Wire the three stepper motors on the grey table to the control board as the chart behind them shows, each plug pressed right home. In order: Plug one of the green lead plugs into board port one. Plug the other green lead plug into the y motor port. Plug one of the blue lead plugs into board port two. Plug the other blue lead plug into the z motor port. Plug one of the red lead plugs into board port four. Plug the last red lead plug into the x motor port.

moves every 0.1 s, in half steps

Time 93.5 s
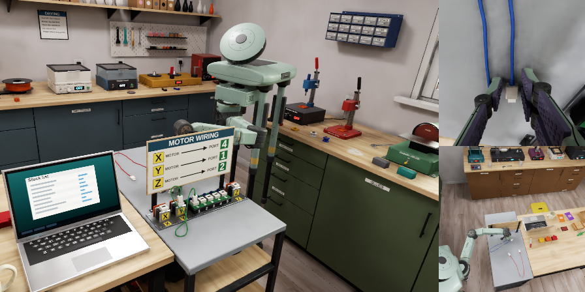C521 R469666548491598485585500448026e553622599

hold
hold
hold
hold
hold
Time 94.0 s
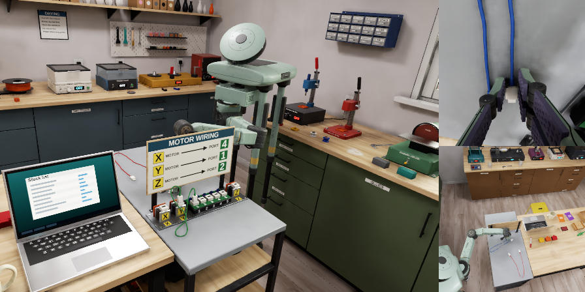C521 R469666548491598485585500448017e553622599

hold
hold
R503464508509500493500
R506428515518500488500
R507410521522492489500
R509416522522480489500e461430504
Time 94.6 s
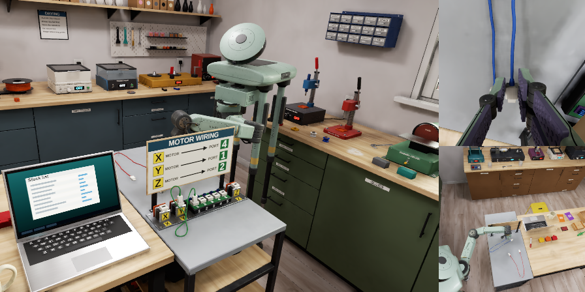C521 R470654551496600495586500450017e548615599

R509430520520472491500e469436508
R510442518517468492500e475454506
R509450520517466494500
R510452518517466494500
R508452517517466496500
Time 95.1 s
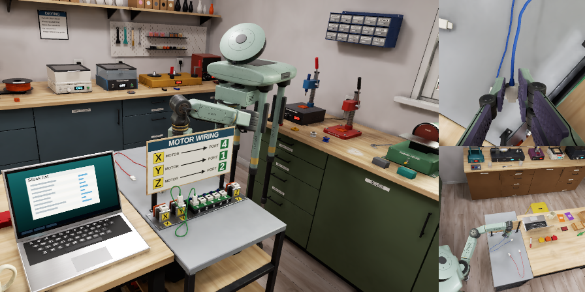C521 R472639556502599511597501476017e541603600

R508452517514466498500
R510454518516466498500
R510452518516466498500
R508452517516464500500e496468514
R508452517516464500500e501460518
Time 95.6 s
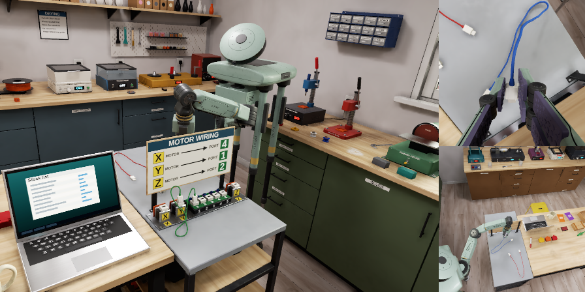C521 R474626561498597525600501507017e539597602

R508452517516466502500e503462519
R508454517516466504500e510468518
R508454517516466504500e512474516
R508452517515466506500e514480512
R508452517515466506500e518486513
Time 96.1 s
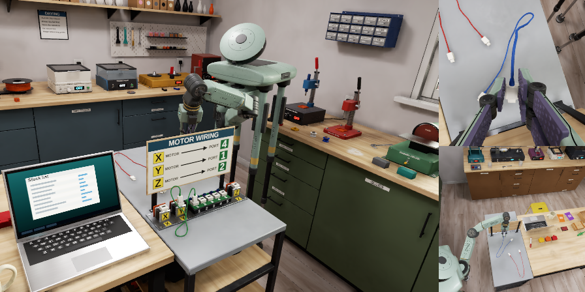C521 R476613565485592535593501538017e542589607

R508454515515466508500e523494509
R508450517515466510500
R508450517517468511500
R511440522518470513500
R514430526520474517500
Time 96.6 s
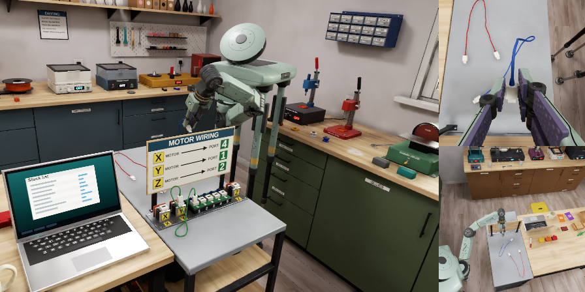C521 R479600570466585541577501564017e549587610

R519414533523480522500
R523404540527488526500
R524402540528494526500e518492513
R526402540528496528500e518492513
R524402542526496528500e520508505
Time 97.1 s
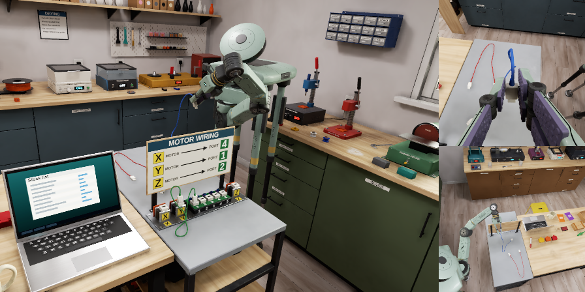C521 R484576579444565552569501573017e556585614

R524402544526494528500e525522498
R524404546524494528500e527528494
R523406548524496528500e530524500
R520412556523496526500
R517418561519494523500
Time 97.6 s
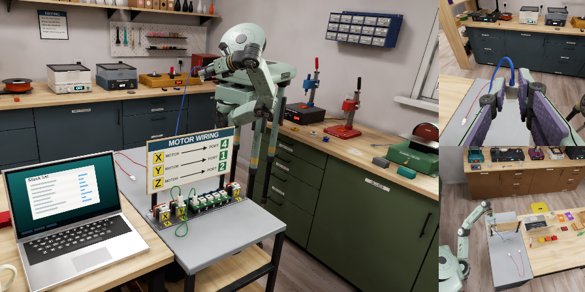C521 R491551592429538560564500576017e563589615

R515428567515494520500e542522514
R512436572515494518500e542526514
R507442580514494516500e547518523
R506448586510494514500e551508536
R501458589507492509500
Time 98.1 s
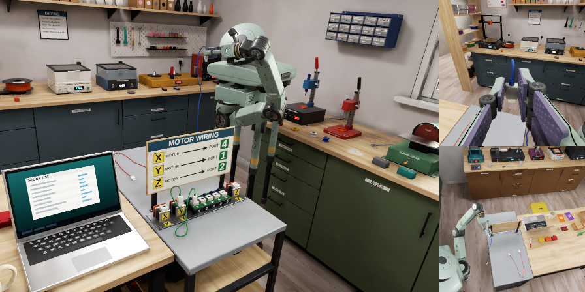C521 R493534612421520558560500580017e575592622

R499468587505492507500
R496476584503494505500
R496482580502494502500
R493488576500494500500
R494492568498496500500
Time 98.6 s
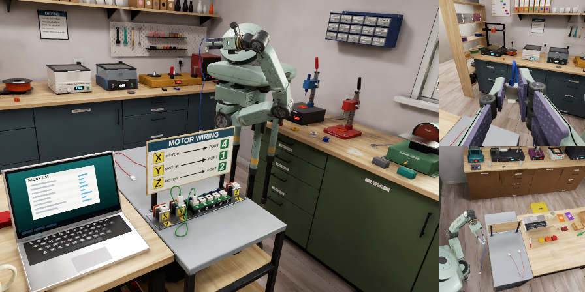C521 R493528633417516553554500584017e585592632

R494496558498496500500
R495498548e511504510
R496498540500498498500e506506503
R498498530500498498500
R498500516
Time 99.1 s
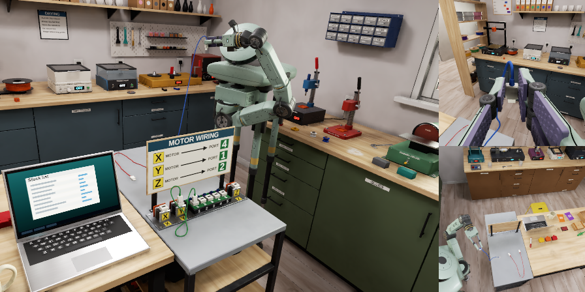C521 R492527646416517551551500586017e588592635

hold
hold
hold
hold
hold
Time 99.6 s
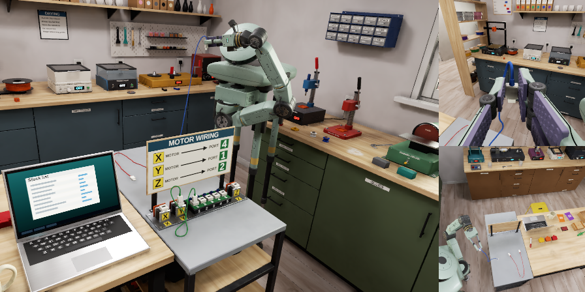C521 R492527646416517551551500586017e588592636

Re494508485
Re485516467
R500500500e476522456
Re474522456
hold
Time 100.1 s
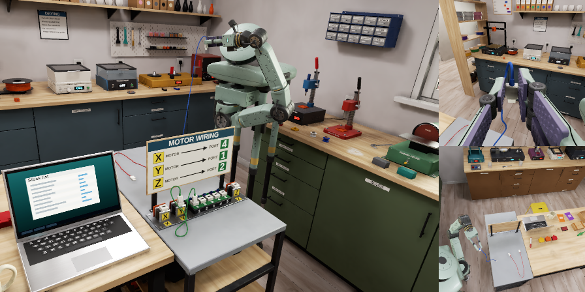C521 R492527646416517551551500586017e584596628

hold
hold
hold
B501502501
B503505501
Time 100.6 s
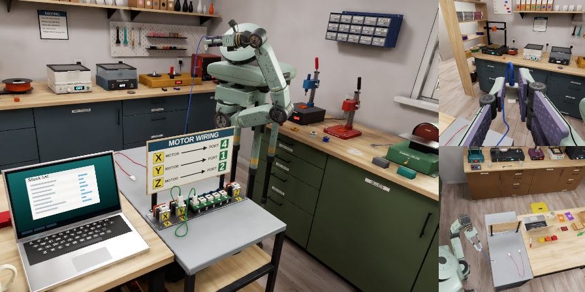C521 R492527646416517551551500586017e584596627

B504508502
B506511503
B507514504
B509517504
B510520505
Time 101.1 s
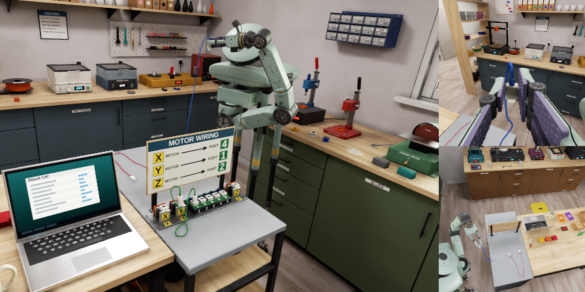C521 R496527639415517550550500586017e588596621

B511523506
B512526507
B514528507
B515530508
B517532509
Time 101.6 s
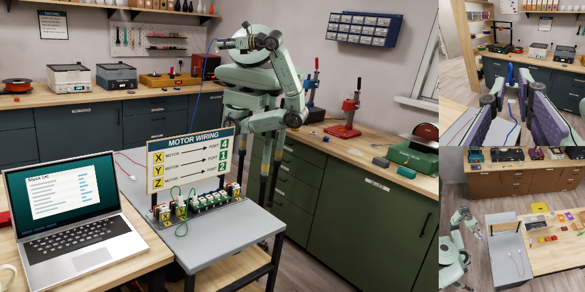C521 R506527625414517548548500588017e599596609

B517534509
B518537510
B519539510
B520540511
B521542511
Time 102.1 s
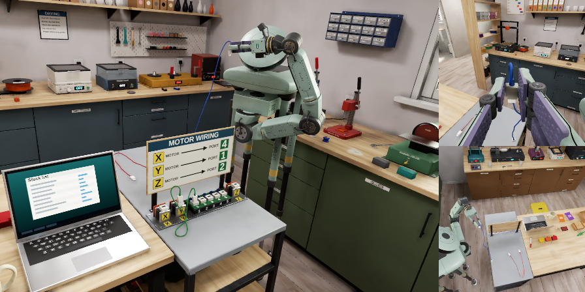C521 R520527604412517544545500589017e614596591

B522543511
B522544511
B523545512
B523546512
B523547513
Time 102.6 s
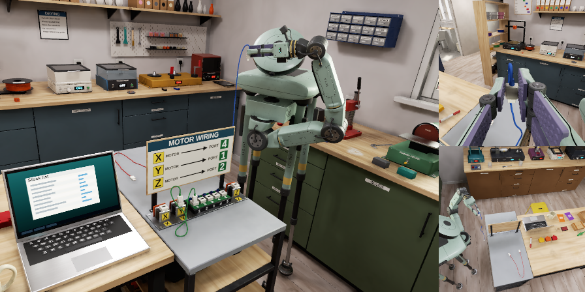C521 R538527580410517541541500591017e632596571

B523548513
B524548513
B524548512
B524548512
B524548513
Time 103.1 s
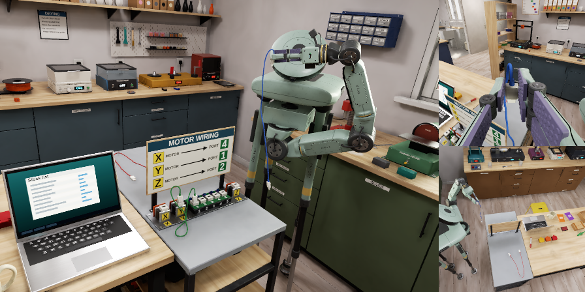C521 R559527555409517537537500593017e653596550

B523546513
B523547513
B522545512
B522544511
B522544511
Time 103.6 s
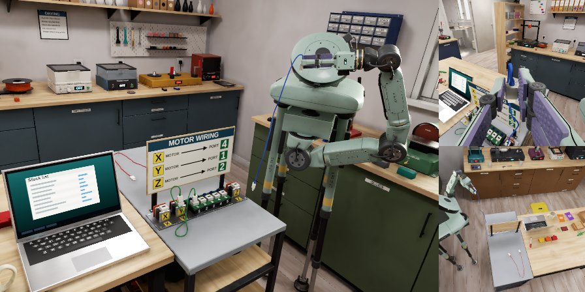C521 R580527532407517532533500594017e674596532

B521541511
B520541511
B519538510
B518536509
B518535509
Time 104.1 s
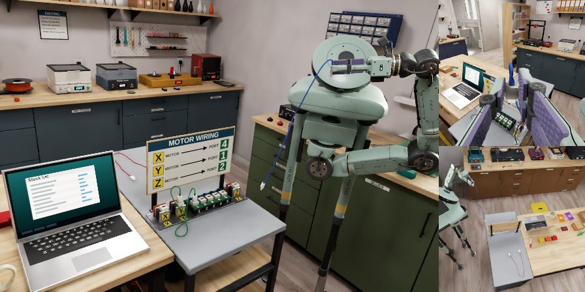C521 R599527513406517529529500596017e693596516

B516533509
B515530508
B514528508
B513525507
B511523506
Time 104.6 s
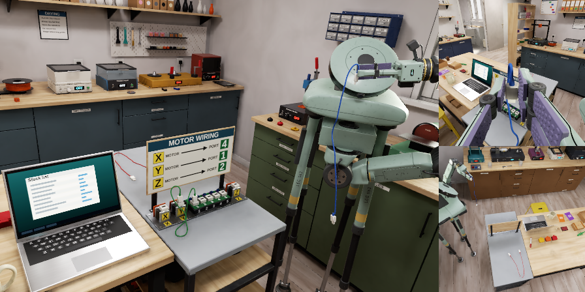C521 R614527498405517526526500596017e708596505

B510520505
B509517504
B507514504
B506512503
B504509502
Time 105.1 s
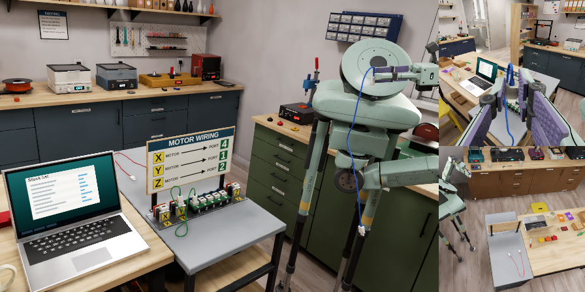C521 R622527491405517525525500597017e716596499

B503506501
hold
hold
hold
hold
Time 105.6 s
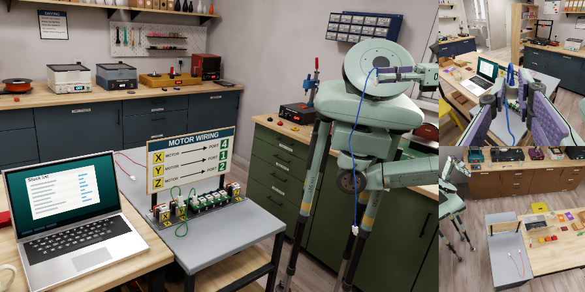C521 R623527490405517524525500597017e717596498

hold
hold
hold
hold
hold
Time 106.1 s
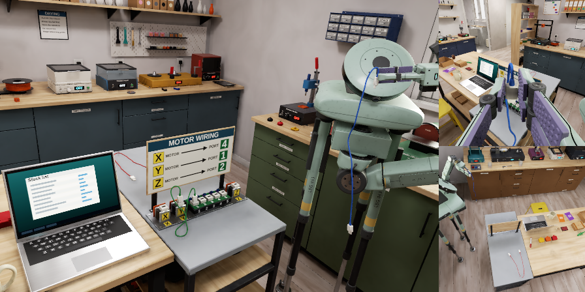C521 R623527490405517524525500597017e717596498

hold
hold
hold
hold
hold
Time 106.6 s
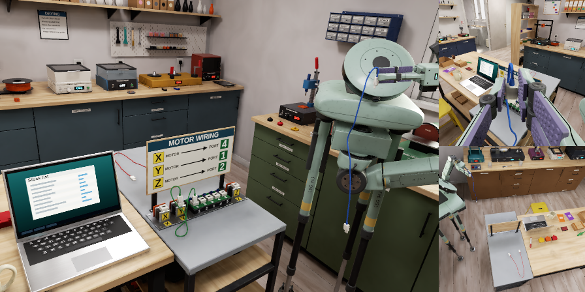C521 R623527490405517524525500597017e717596498

hold
hold
hold
hold
hold
